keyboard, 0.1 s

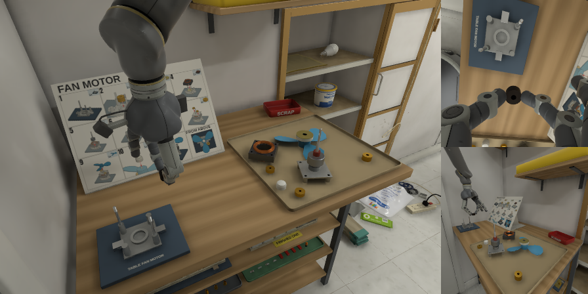R -137 340 447, -4 100 8, -55 -9 83, 21, tips 0 -25 175, 30 94 176, 0 20 178, -30 98 175. Base. Camera 488, -3 55 84, 100 5 0

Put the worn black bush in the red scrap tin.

> d16 r1 w19 i2 q2 j1 x15
